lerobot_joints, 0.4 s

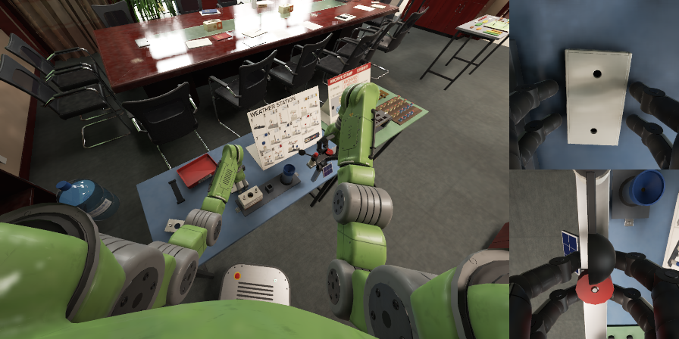R joints 6 11 81 20 120 148 75, 575 -246 273, 0 0 -100, 78 63 0, 16, tips 18 -15 145, 18 17 145, -18 17 145, -18 -16 145. L joints -7 10 26 59 142 115 7, 542 141 15, 0 0 -100, 78 63 0, 66, tips 18 40 146, 18 -42 147, -18 -41 146, -18 42 147. Torso joints 757. Base. Camera 105 6 812, 56 6 -83, 10 -99 0
{"right_j1.pos": 5.6, "right_j2.pos": 11.2, "right_j3.pos": 81.4, "right_j4.pos": 20.2, "right_j5.pos": 119.8, "right_j6.pos": 148.2, "right_j7.pos": 75.0, "right_grip.pos": 13, "right_thumb_x.pos": 17.9, "right_thumb_y.pos": -15.5, "right_thumb_z.pos": 145.4, "right_index_x.pos": 18.4, "right_index_y.pos": 16.9, "right_index_z.pos": 145.2, "right_middle_x.pos": -18.4, "right_middle_y.pos": 16.7, "right_middle_z.pos": 145.1, "right_ring_x.pos": -18.4, "right_ring_y.pos": -15.7, "right_ring_z.pos": 145.2, "left_j1.pos": -6.8, "left_j2.pos": 9.8, "left_j3.pos": 25.6, "left_j4.pos": 58.9, "left_j5.pos": 141.9, "left_j6.pos": 115.4, "left_j7.pos": 7.5, "left_grip.pos": 52, "left_thumb_x.pos": 18.4, "left_thumb_y.pos": 40.2, "left_thumb_z.pos": 146.5, "left_index_x.pos": 18.4, "left_index_y.pos": -41.9, "left_index_z.pos": 146.6, "left_middle_x.pos": -18.4, "left_middle_y.pos": -40.6, "left_middle_z.pos": 146.3, "left_ring_x.pos": -18.4, "left_ring_y.pos": 41.5, "left_ring_z.pos": 146.7, "t1.pos": 756.5, "forward.pos": 0.0, "left.pos": 0.0, "turn_left.pos": 0.0}

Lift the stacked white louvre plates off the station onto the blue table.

{"right_j1.pos": 5.6, "right_j2.pos": 11.0, "right_j3.pos": 81.9, "right_j4.pos": 20.1, "right_j5.pos": 119.6, "right_j6.pos": 148.4, "right_j7.pos": 74.8, "right_grip.pos": 1, "right_thumb_x.pos": 17.9, "right_thumb_y.pos": 22.6, "right_thumb_z.pos": 119.4, "right_index_x.pos": 17.9, "right_index_y.pos": -36.1, "right_index_z.pos": 97.7, "right_middle_x.pos": -19.4, "right_middle_y.pos": -35.3, "right_middle_z.pos": 102.1, "right_ring_x.pos": -17.4, "right_ring_y.pos": 35.1, "right_ring_z.pos": 102.2, "left_j1.pos": -8.3, "left_j2.pos": 4.2, "left_j3.pos": 36.9, "left_j4.pos": 63.4, "left_j5.pos": 131.3, "left_j6.pos": 132.0, "left_j7.pos": -1.2, "left_grip.pos": 57, "left_thumb_x.pos": 18.4, "left_thumb_y.pos": 43.6, "left_thumb_z.pos": 146.5, "left_index_x.pos": 18.4, "left_index_y.pos": -44.8, "left_index_z.pos": 146.7, "left_middle_x.pos": -18.4, "left_middle_y.pos": -43.4, "left_middle_z.pos": 146.2, "left_ring_x.pos": -18.4, "left_ring_y.pos": 43.9, "left_ring_z.pos": 146.8, "t1.pos": 756.6, "forward.pos": 0.1, "left.pos": 0.0, "turn_left.pos": 0.0}
